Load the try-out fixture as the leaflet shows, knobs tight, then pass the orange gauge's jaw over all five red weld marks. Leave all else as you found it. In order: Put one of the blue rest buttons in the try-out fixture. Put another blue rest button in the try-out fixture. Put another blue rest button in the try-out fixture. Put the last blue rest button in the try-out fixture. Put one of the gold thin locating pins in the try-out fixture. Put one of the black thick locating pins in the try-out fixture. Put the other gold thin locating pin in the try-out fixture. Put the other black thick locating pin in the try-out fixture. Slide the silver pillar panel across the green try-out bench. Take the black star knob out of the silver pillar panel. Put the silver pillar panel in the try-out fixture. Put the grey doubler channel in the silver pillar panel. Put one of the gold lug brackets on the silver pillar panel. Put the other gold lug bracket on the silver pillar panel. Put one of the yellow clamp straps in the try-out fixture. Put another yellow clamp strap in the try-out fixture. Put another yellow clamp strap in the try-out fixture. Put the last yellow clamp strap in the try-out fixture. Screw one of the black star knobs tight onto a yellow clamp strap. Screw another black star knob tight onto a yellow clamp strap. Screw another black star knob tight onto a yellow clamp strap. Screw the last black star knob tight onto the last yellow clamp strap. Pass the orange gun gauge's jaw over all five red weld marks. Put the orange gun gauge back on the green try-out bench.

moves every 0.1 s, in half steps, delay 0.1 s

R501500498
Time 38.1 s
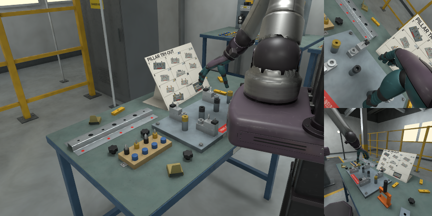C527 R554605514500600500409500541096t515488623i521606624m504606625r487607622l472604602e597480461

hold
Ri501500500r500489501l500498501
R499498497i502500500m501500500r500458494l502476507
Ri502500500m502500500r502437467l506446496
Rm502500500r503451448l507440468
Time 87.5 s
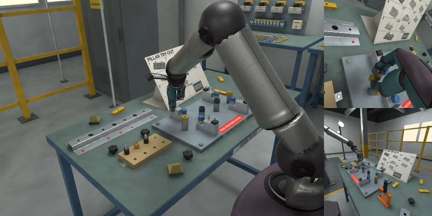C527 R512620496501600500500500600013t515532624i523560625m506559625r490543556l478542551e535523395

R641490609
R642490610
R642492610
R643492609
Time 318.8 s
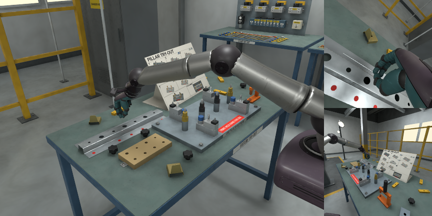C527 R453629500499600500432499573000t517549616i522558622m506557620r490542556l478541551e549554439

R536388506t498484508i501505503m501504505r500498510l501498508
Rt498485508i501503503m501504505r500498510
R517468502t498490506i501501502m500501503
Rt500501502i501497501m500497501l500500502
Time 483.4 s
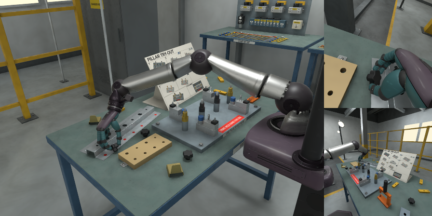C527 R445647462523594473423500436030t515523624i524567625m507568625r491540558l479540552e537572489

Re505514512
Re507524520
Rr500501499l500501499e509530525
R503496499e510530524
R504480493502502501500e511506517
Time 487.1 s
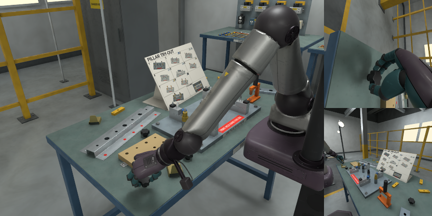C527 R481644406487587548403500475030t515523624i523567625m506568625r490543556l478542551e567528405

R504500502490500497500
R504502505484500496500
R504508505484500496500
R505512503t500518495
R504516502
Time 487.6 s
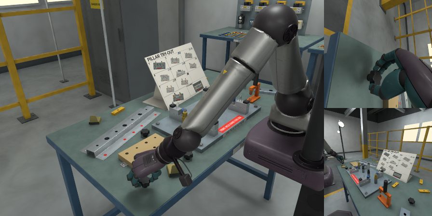C527 R481645406489590542403500475030t515523624i523567625m506568625r490543556l478542551e566527407

R502516501
R502512501
hold
hold
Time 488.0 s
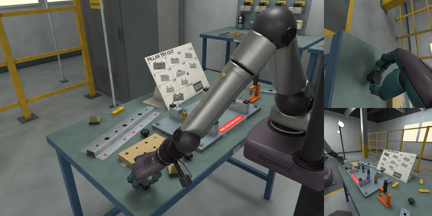C527 R481647406489591541403500475030t514523624i523567625m506568625r490543556l478542551e566529405

hold
hold
R502502501
R502504501
hold
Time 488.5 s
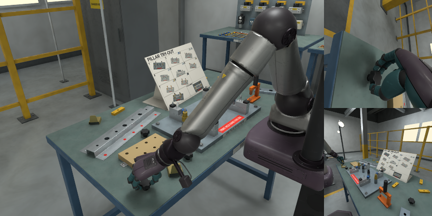C527 R481647406489591541403500475030t514523624i523567625m506568625r490543556l478542551e566529405

Rt502520495i499492498
Rt503522494i499490498m500489496
Rt503525492i499489497m500487495
Rt504527492i499488497
hold
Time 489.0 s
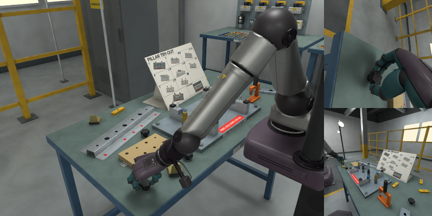C527 R481648406489591541403500475029t514523624i524566625m505568625r490543556l478542551e566529405

Rt503520495i499492498m500490497
R504500502t501507498i499497499m500497499
R504498502t500499500i500501500m500501500
Rt500497500i500503500m500503500
Rt500495500i500505500m500505500
Rt501488500i500515500m500514500r500500503l501498503
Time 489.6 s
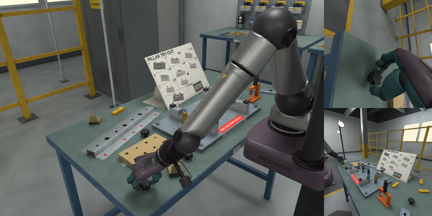C527 R481648406489591541403500475034t514520624i524569625m505571625r490543556l478542551e566529405

Rt501491500m500511500r500499503l500499503
Ri500508500m501507500r500498507l501498505
R500496500m501501500r500499503l500499503
R503478495r500500502
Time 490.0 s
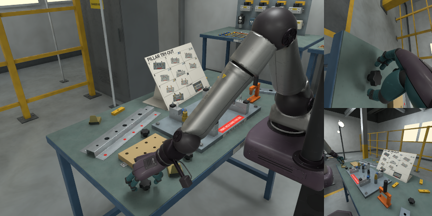C527 R481647406489591541403500475056t515511624i524582625m506583625r490541561l479540555e566529405

R504456489r500500502l500500502
R506436485r500500503
R506430485
R507446488r500500502l500500502
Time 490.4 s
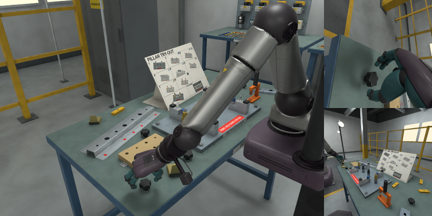C527 R482641404489591541403500475057t515511624i524582625m506582625r490541564l478540558e568524410

hold
hold
Rr500499501l501499501
hold
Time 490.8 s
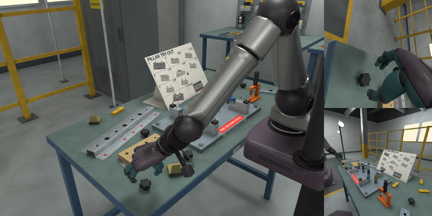C527 R482636403489591541403500475057t515511624i524582625m506582625r490541566l478539559e570522413

hold
R493498530497504501500t500497500i500504500m500504500
R481498563493510501500
R468498608490518501500
R459498637486522501500
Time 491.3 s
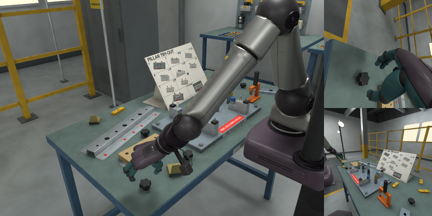C527 R480636408490591540403499477062t515508624i524586625m507586625r490540566l479539560e569522415

R453498657485526503500
R450498666485528503500
R449498668485528503500
R449498671485528503500
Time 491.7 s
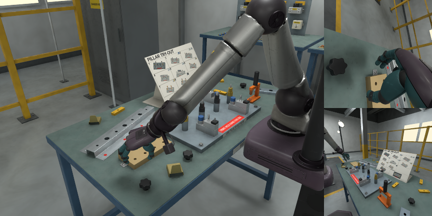C527 R473636432494594533400497491063t515508624i524586625m507586625r490540566l479539560e563523424

R449498671485528503500
R449498671485528503500
R449496671482528504500
R449496671482528504500
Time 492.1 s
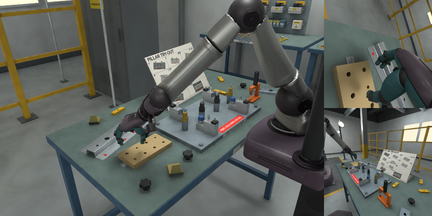C527 R464636458498597526400496507063t515508624i524586625m507586625r490540566l479539560e555525442

R449496671484528505500
R451496672485528503500
R451496672485528503500
R451498672485528503500
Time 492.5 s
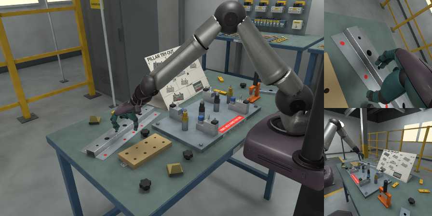C527 R456636484500599517403496522063t515508624i524586625m507586625r490540566l479539560e552531465

R451498672484528505500e489578631
R452498670484530505500e488588621
R452498670484530505500
R454498666485528503500
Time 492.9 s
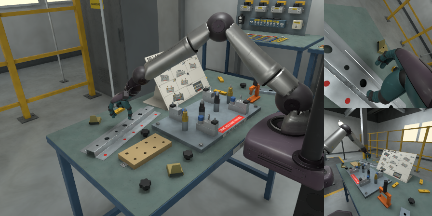C527 R447636510501600508407498537063t515508624i524586625m507586625r490540566l479539560e549544485

R460498647486524504500
R468498620489520503500
R483496577
R492496539
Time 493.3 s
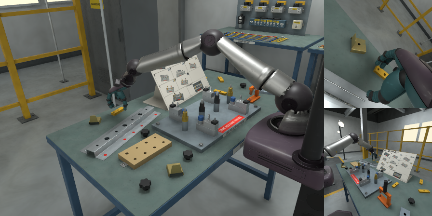C527 R440636533501600500413500549063t515508624i524586625m507586625r490540566l479539560e546559494

hold
hold
hold
hold
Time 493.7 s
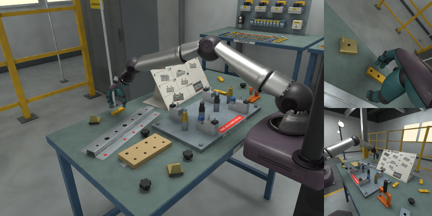C527 R439636536500600500414500551063t515508624i524586625m507586625r490540566l479539560e546561495

hold
hold
R504498497
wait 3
B499501500
B492504500
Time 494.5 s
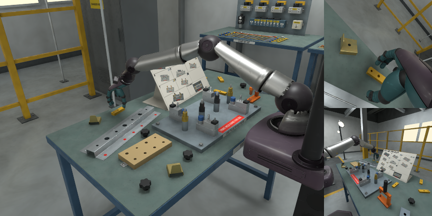C527 R439636535500600500414500551063t515508624i524586625m507586625r490540566l479539560e546560495

B479509500
B464516500
B453521501
B448524501
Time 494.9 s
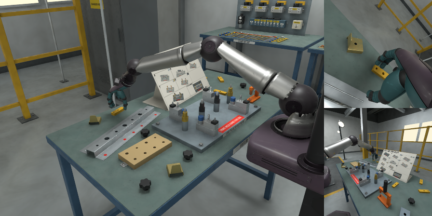C527 R443636525500600500414500551063t515508624i524586625m507586625r490540566l479539560e551560481

B448523501
B454521501
B465516501
B480509500
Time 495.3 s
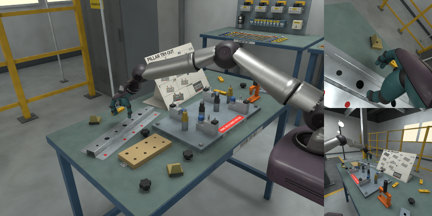C527 R451636503500600500414500550063t515508624i524586625m507586625r490540566l479539560e557561461

hold
hold
hold
hold
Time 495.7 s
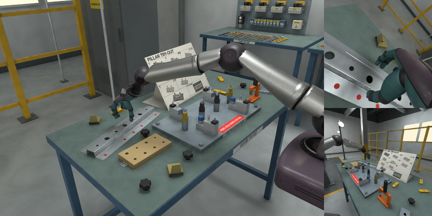C527 R452636501500600500414500550063t515508624i524586625m507586625r490540566l479539560e558561460

hold
hold
hold
hold
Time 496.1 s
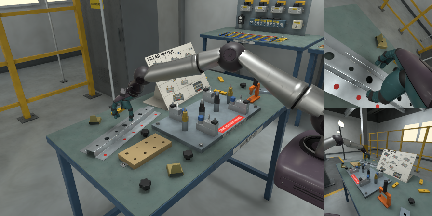C527 R452636500500600500414500550063t515508624i524586625m507586625r490540566l479539560e558560460

R503524504t500504500i500498500m500499500
R502550508t501509500i500496500m500497499r500500499l500501498
R502572508t500504500i500498500m500499500r499500500l500500499
R502574505t500508500i500496500m500496500r500500499l500500499
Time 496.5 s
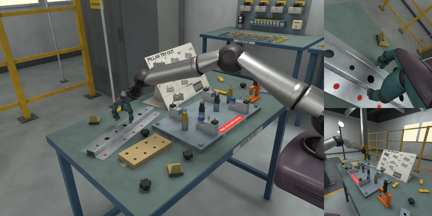C527 R452642501500600500414500550055t515514624i524583625m506584625r490540566l479539559e557564461

R504556502t500504500i500495500m500495500r500500501l500500501
R503534499i500495500m500495500
Rt500503500i500495500m500495500
Rt500499500i500495500m500495500
